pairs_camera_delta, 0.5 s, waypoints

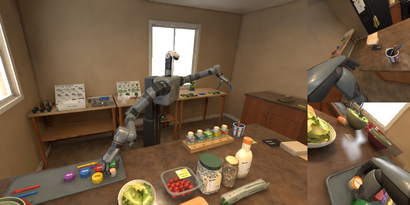R -244 399 875, 1 95 32, -61 26 -75, 35, tips 17 19 124, 26 70 125, 6 71 125, -13 40 67. L 723 -142 1526, -1 95 31, -87 -16 47, 96, tips 17 13 122, 29 -106 123, 6 -107 125, -18 -107 121. Base. Camera 701, 1 -95 -32

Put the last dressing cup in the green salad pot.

R: position x=+30 y=-49 z=-9 rotation rx=+0.0 ry=-5.0 rz=-1.7 grip=-17 thumb thumb_x=+1 thumb_y=+9 thumb_z=-1 index index_x=+0 index_y=-5 index_z=-1 middle middle_x=+0 middle_y=-5 middle_z=-1 ring ring_x=+0 ring_y=+0 ring_z=-5 | L: position x=+0 y=+0 z=+0 rotation rx=+0.5 ry=-0.2 rz=+0.0 | base forward=+0 left=+0 turn_left=+0.0
